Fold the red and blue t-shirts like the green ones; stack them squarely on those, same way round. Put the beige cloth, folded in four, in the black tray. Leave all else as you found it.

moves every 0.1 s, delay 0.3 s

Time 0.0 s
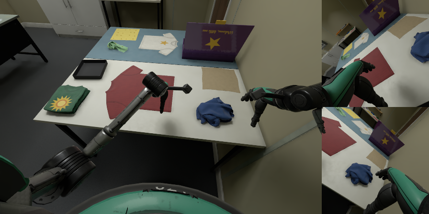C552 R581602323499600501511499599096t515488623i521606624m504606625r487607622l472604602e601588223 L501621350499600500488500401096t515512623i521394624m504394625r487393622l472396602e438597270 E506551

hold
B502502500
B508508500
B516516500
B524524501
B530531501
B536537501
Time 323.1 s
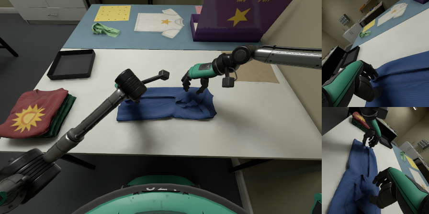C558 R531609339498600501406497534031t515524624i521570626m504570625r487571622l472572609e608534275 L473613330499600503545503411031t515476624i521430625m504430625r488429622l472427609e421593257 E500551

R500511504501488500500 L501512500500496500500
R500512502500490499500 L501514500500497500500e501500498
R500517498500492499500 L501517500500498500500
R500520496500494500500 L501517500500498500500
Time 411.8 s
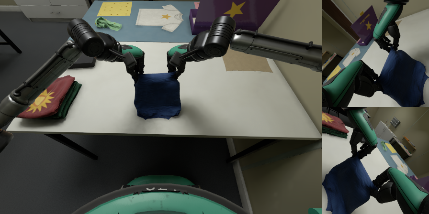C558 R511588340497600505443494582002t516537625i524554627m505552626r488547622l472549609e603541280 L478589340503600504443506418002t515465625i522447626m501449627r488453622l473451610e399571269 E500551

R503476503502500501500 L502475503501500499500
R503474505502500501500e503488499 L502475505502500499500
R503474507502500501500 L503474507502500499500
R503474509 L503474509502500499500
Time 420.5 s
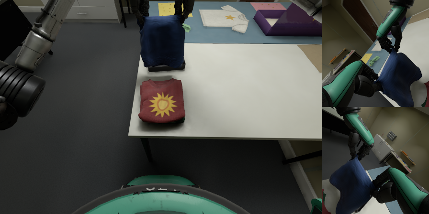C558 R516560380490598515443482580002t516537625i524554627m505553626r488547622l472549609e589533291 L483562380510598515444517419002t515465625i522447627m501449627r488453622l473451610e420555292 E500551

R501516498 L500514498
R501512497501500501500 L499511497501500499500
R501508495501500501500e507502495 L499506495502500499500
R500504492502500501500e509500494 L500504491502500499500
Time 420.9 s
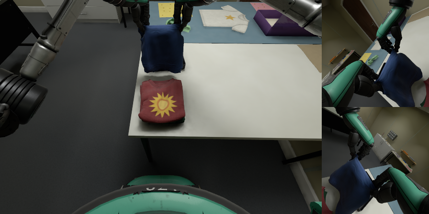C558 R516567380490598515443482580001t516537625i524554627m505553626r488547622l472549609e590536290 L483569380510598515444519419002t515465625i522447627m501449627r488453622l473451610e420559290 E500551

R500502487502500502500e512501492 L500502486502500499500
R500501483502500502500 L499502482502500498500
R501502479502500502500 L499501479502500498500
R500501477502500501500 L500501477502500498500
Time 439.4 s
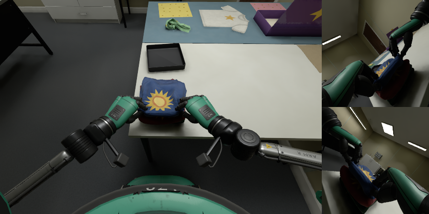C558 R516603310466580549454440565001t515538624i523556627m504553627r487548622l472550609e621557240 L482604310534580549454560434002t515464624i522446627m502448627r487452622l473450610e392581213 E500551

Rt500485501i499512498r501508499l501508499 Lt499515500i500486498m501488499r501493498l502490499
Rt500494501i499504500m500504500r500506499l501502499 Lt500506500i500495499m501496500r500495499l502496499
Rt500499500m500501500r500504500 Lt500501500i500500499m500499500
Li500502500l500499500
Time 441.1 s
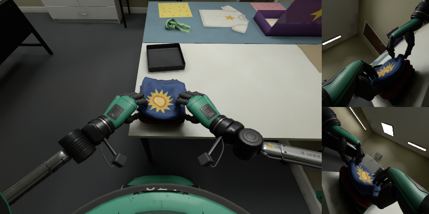C558 R517602310466580549454440565032t515524624i521570626m504570625r487570622l472572609e621555240 L481603310534580549454560434022t515470623i521433625m504433625r488436621l472434609e391580213 E500551

R515498499499499500500 L486498500499502501500r500501500
R516497502498498499500 L485497502t500505500i500497500m500497500r500492500l500492500
R517496504 L483496503498502501500
R518495505498498499500 L482496504498501501500
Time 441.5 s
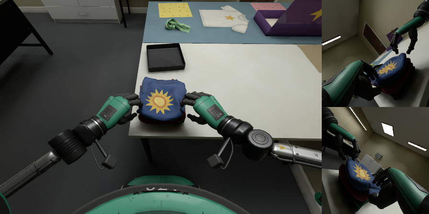C558 R523602309465580548453440565032t515524624i521570626m504570625r487570622l472572609e624548236 L476603309535580548453560435023t515472624i521433625m504434625r488438621l472436609e385573213 E500551

R518495505498498498500 L482495505498502502500
R516494506498498498500 L485494506498502502500
R514493507498499498500 L487494507498502502500
R513492509497499498500 L489493508498501502500
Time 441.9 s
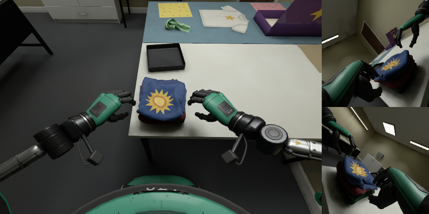C558 R529600310465582545450442565032t515524624i521570626m504570625r487570622l472572609e626542234 L469601310535582546451558435031t515476624i521430625m504431625r488430621l472428609e380566214 E500551

R512492510497498498500 L490492509497501502500
R511492511498498498500 L490491511497501502500
R511491513498499498500 L490490513497502502500
R510491514497499498500 L491490514498502502500
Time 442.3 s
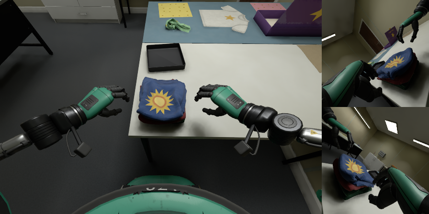C558 R535598313466584542447446566032t515524624i521570626m504570625r487570622l472572609e627535232 L464599313534584542448554434031t515476624i521430625m504430625r488430621l472428609e375556219 E500551

R509490515497499498500 L493490514498502502500
R508490515498499498500 L494491514498501502500
R506490514498498498500 L494490515498501502500
R505490515498498498500 L494490515498501502500
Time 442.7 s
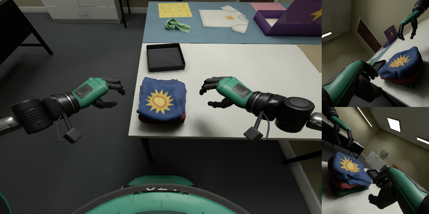C558 R539594318468587538444450566032t515524624i521570626m504570625r487570622l472572609e627533232 L460595318532586538445550434031t515476624i521430625m504430625r488430621l472428609e371545227 E500551

R503490515 L495490515498501502500
R503491514498499499500 L497490514
R502491513498499499500 L499491514499501501500
R502492512499499499500 L500492513499501501500
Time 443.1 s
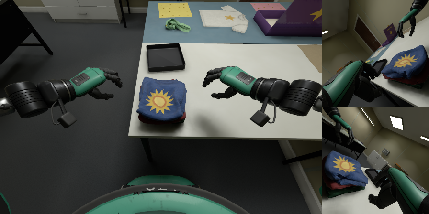C558 R542590324469588535442453566032t515524624i521570626m504570625r487570622l472572609e627533233 L458591324530589535442546433031t515476624i521430625m504430625r488430621l472428609e370538234 E500551

R501493510499499499500 L500493511499501501500
R500496506 L500495506
hold
hold
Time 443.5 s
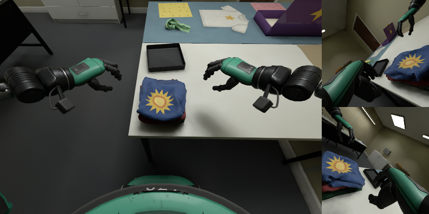C558 R543587329470589533440455567032t515524624i521570626m504570625r487570622l472572609e626536236 L457588329529590533440544433031t515476624i521430625m504430625r488430621l472428609e371542236 E500551

hold
R501502500501499501500t500494500i500506499m500506500r500506500l500507500
R501503501501497502500
R501505501502496503500i500505500r500505500
R500505502503495503500
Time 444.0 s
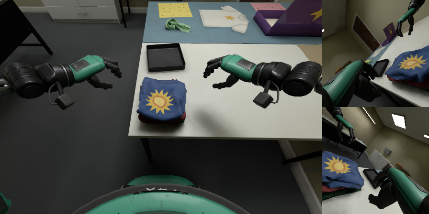C558 R542586330470590533440456566032t515524624i521570626m504571625r487570622l472572609e626537237 L457587330529590533440544433031t515476624i521430625m504430625r488430621l472428609e372544237 E500551

R500507501503494503500
R500506502503494504500
R501508502503494504500
R501508503503494505500e498510503
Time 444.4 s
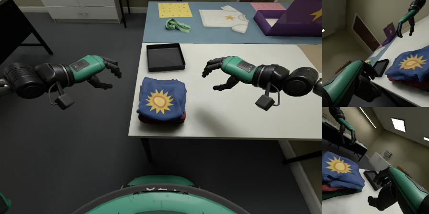C558 R542588331465587533438451561043t515518624i521577625m504576625r487576622l472579609e626538237 L457587330529590533440544433031t515476624i521430625m504430625r488430621l472428609e372544237 E500551

R501509503504493505500
R500508504505493506500
R500511502505493506500
R500511503505493506500e492530498
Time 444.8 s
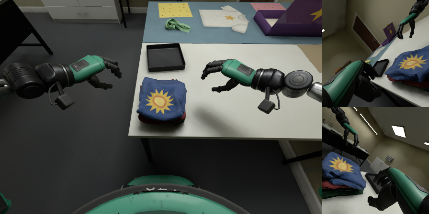C558 R542591332457584534436445554043t515518624i521576626m504576625r487576622l472579609e625542238 L457587330529590533440544433031t515476624i521430625m504430625r488430621l472428609e372543237 E500551

R501512503504492506500e490534498
R501512503504492506500e488535499
R500513503504492505500e486534500
R499512503504493505500e484533501
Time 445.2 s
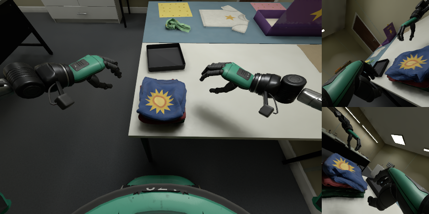C558 R542595333447577534436437544043t515518624i521576626m504576625r487576622l472579609e622554237 L457587330529590533440544433031t515476624i521430625m504430625r488430621l472428609e372543237 E500551

R500513503504493505500e483530503
R499513503503493506500e482527506
R498512504502493506500e482524508
R496512504502493505500e481522510
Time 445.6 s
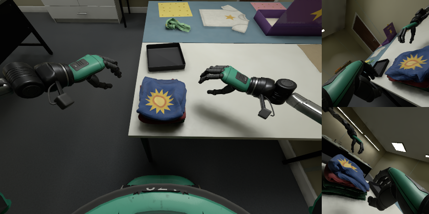C558 R542599334438572532437430534043t515518624i521576626m504576625r487576622l472579609e618564237 L457587330529590533440544433031t515476624i521430625m504430625r488430621l472428609e372543237 E500551

R495513503502494505500e482520510
R494512503502494505500e482517510
R494512502501495504500e484514510
R494510502502495504500
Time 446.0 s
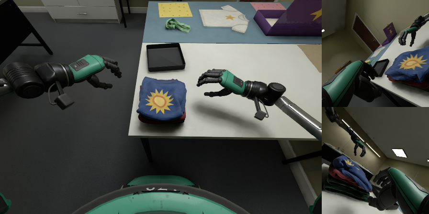C558 R541604336430565528440424525043t515518624i521576626m504576625r487576622l472579609e610574240 L457587330529590533440544433031t515476624i521430625m504430625r488430621l472428609e372543237 E500551

R495509502501496503500
R496508501501496503500
R497504501
hold
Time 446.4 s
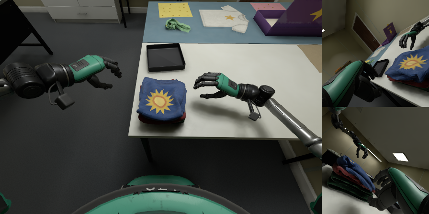C558 R538609337423559524444419518043t515518624i521576626m504576625r487576622l472579609e602581245 L457587330529590533440544433031t515476624i521430625m504430625r488430621l472428609e372544237 E500551

hold
hold
R498499500
R494500501
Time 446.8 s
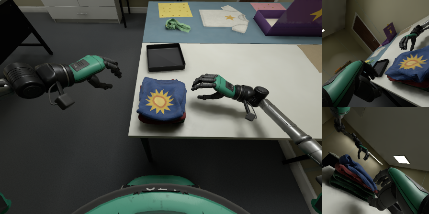C558 R537611337421557522445418516043t515518624i521576626m504576625r487576622l472579609e601582247 L457587330529590533440544433031t515476624i521430625m504430625r488430621l472428609e372543237 E500551

R491500502
R489500503
R488499503
R486499503
R486499503
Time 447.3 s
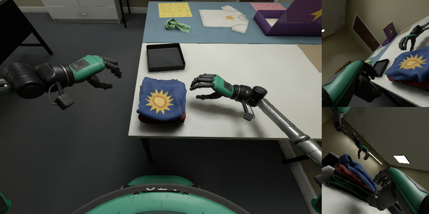C558 R535611337421557522445418516043t515518624i521576626m504576625r487576622l472579609e600583247 L457587330529590533440544433031t515476624i521430625m504430625r488430621l472428609e372543237 E500551

R486500502
R488500502
R488500502
R490500503
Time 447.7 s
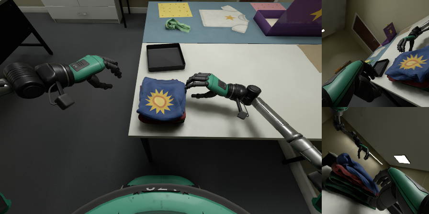C558 R530611339421557522445418516043t515518624i521576626m504576625r487576622l472579609e598584248 L457587330529590533440544433031t515476624i521430625m504430625r488430621l472428609e372543237 E500551

R492500502e499500504
R496499501
hold
hold
